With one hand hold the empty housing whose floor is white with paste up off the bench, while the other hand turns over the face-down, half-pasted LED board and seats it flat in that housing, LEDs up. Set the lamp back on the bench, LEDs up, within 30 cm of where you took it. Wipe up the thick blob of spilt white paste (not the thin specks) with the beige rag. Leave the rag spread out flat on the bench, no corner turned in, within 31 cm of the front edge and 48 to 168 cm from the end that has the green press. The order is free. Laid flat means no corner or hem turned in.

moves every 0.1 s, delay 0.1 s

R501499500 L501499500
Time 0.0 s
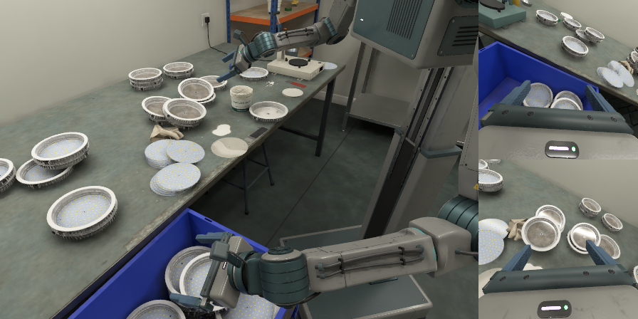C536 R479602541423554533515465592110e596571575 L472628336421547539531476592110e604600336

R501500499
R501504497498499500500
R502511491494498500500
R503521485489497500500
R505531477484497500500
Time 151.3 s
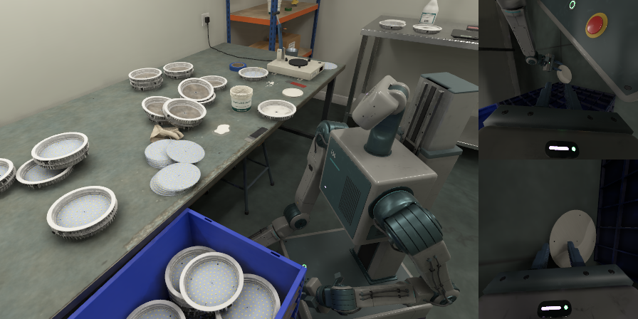C536 R487844435499590457458460418036e562748480 L551762398449571549551571451027e667735387

hold
R500499500499500500500
R500499500
hold
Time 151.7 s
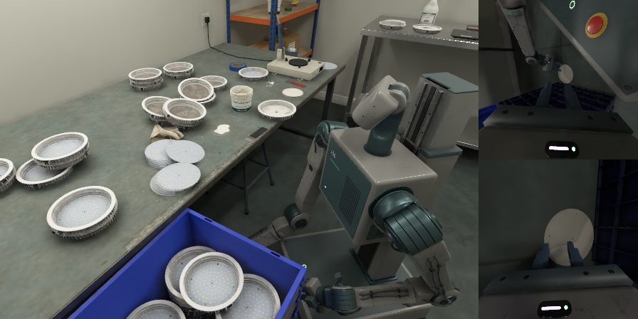C536 R487844435499589455458459419035e562748480 L551762398449571549551571451027e667735387

hold
R501500500501501501500
R502501500503502501500
R504503501507504501500
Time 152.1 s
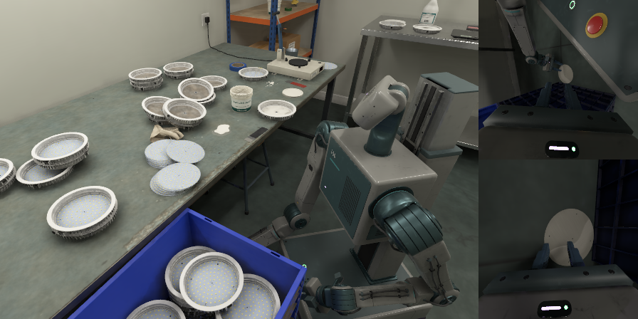C536 R487844435498589455458459419035e562748480 L551762398449571549551571451027e667735388

R505505502510506502500
R506506502513508502500
R507507502514509503500
R507507501515509502500
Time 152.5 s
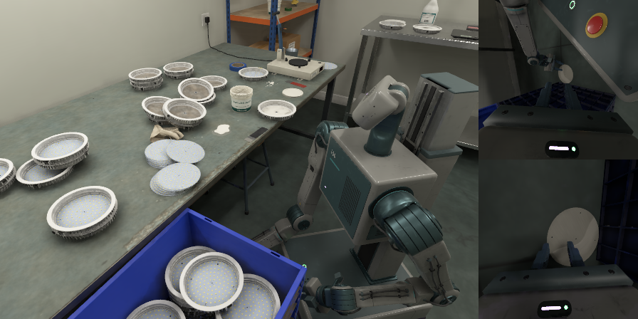C536 R489846435495593463454465418035e566748477 L551762398449571549551571451027e667735388

R507507502514509502500
R505507501513507500500
R504506499511506498500
R501506498509504497500
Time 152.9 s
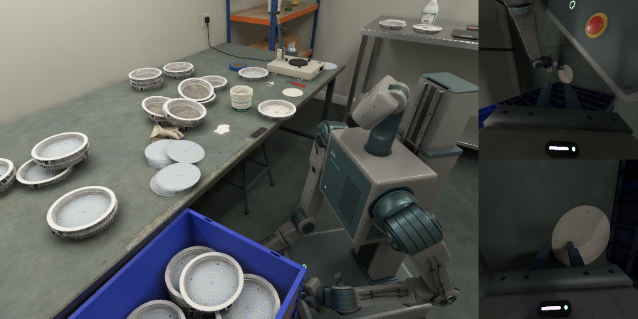C536 R491848436490597479447477418035e569748472 L551762398449571549551571451027e667735388

R501505496508503496500
R499504496506502497500
R498502496504501497500
R498501497
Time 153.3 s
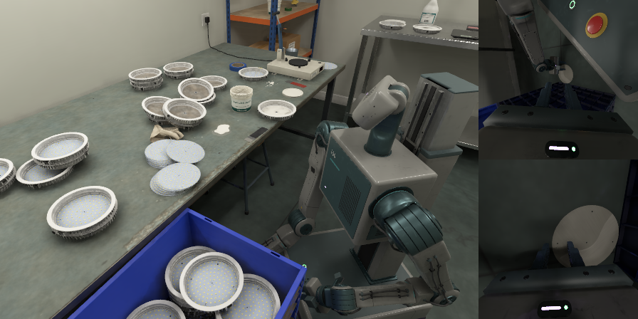C536 R491851435493599489443487419035e565746469 L551762398449571549551571451027e667735388

R498501496501500499500
R497501496
R496500497500499500500
R495500498500499500500
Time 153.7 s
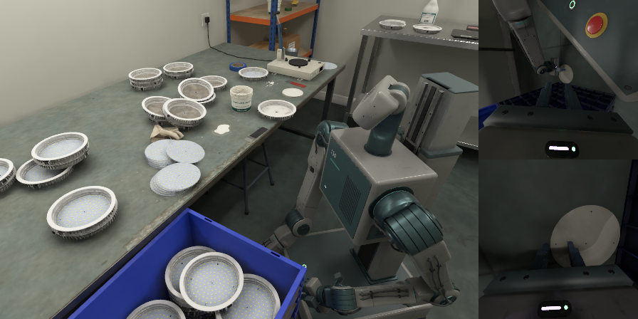C536 R491851434495600492442490419037e562745467 L551762398449571549551571451027e667735388

R493500499500498500500
R494500501
R493500502500498501500
hold
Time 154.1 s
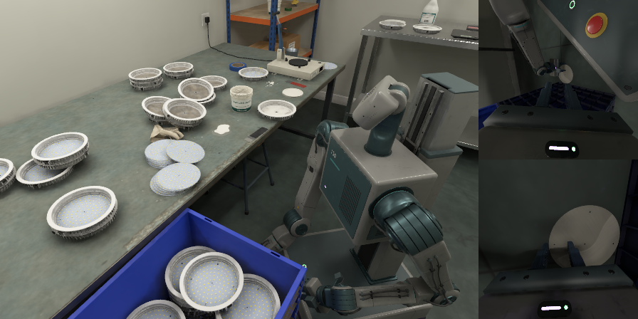C536 R490851434496600493443492418036e559744467 L551762398449571549551571451027e667735387

R494500502
R495500501499499501500
hold
hold
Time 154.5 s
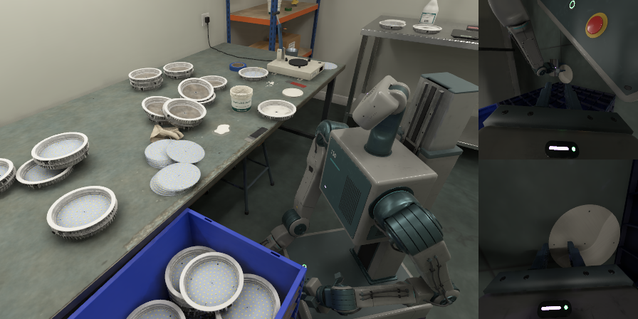C536 R489851434497600493444492418036e558743467 L551762398449571549551571451027e667735388

hold
R496499500500499502500
R495498500501499501500
R495497500
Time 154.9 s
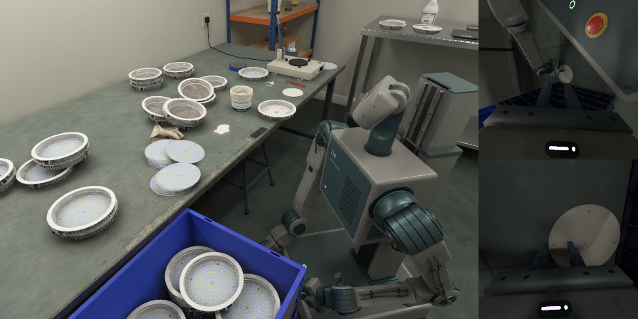C536 R489851434497600493444493418036e558743467 L551762398449571549551571451027e667735388

R496496499500500499500
R498495498498500498500
R498494497496500497500
R499494497493500495500
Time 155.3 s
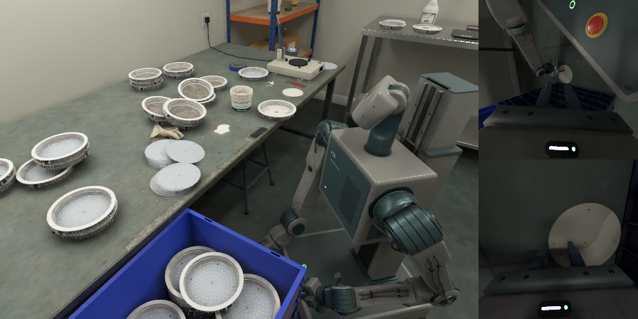C536 R488850434499600494444494417035e556743467 L551762398449571549551571451027e667735387

R500496500492500494500
R500497501491499494500
R500497500490499494500
R500497500490498494500
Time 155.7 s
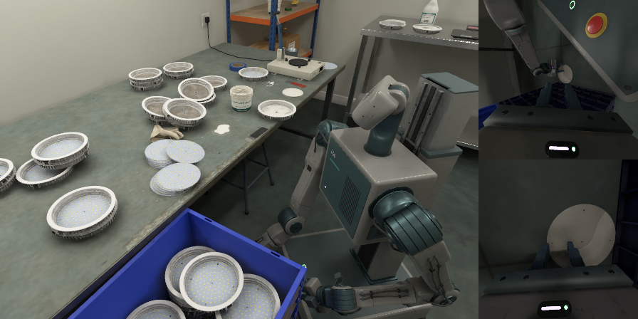C536 R487849434505599486444491418035e553742469 L551762398449571549551571451027e667735387

R500497500491498495500
R500497500493496497500
R501498499495495499500
R501498499497494500500
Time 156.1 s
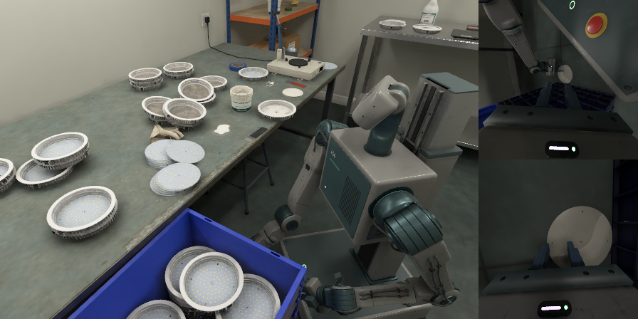C536 R488849434510597477445487418035e550742472 L551762398449571549551571451027e667735388

R501498499498494500500
hold
hold
R500499500500499500500
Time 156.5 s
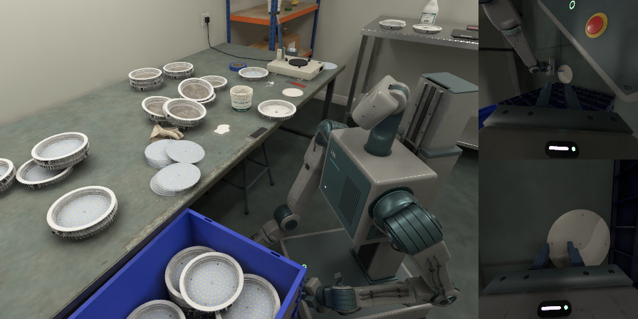C536 R488849434512596475450484415035e549742472 L551762398449571549551571451027e667735388

hold
hold
hold
R501499501501501502500
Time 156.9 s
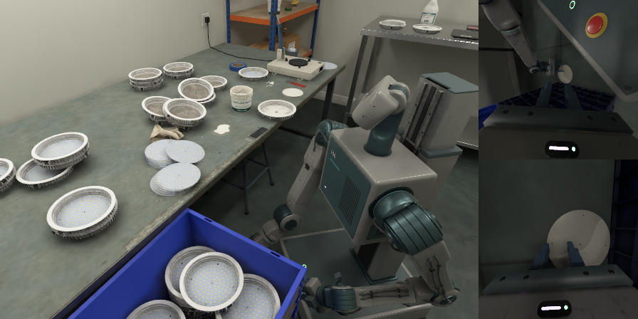C536 R488849434512596475451484414035e549741472 L551762398449571549551571451027e667735388

R501499502503501504500
R502500504505503507500
R502500505507504509500
R503501506509505511500
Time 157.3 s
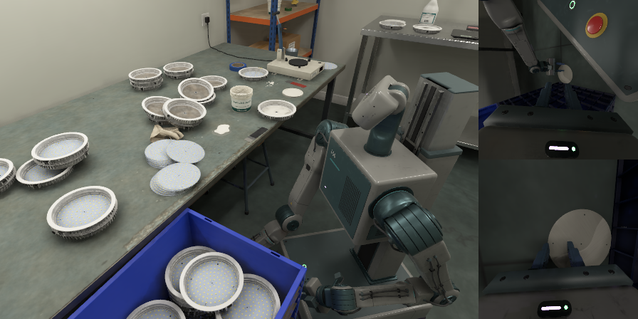C536 R488849434509597478451485414035e552743472 L551762398449571549551571451027e667735388

R503501505510505510500
R502502504509504508500
R501503502507503505500
R499504499505501502500
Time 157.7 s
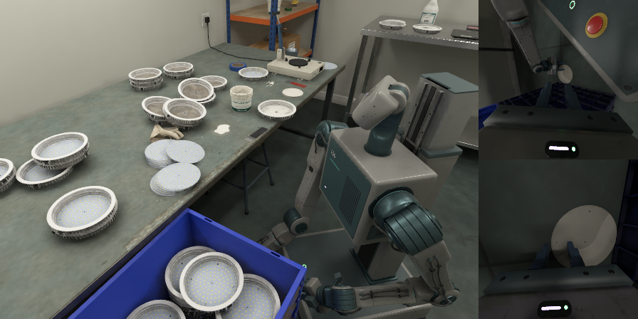C536 R489849436498599487448488416035e561745470 L551762398449571549551571451027e667735388

R499504498504501500500
R498503497
R498502497
R498501497
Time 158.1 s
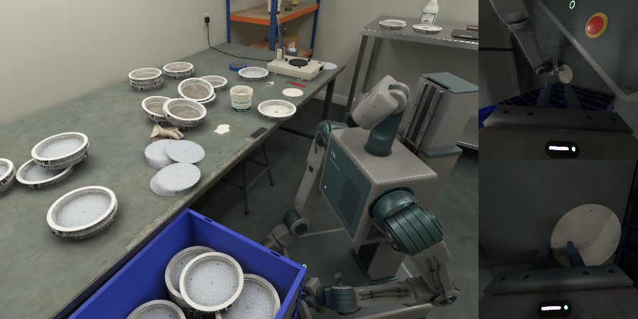C536 R489851436496600492447491416035e559744468 L551762398449571549551571451027e667735388

R498501496
R497501496
hold
R497500495
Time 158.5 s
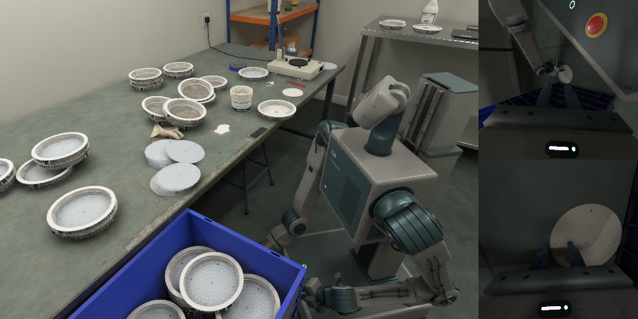C536 R488851435497600494446493416037e558743467 L551762398449571549551571451027e667735388

hold
hold
R499499497499499500500
R499497497
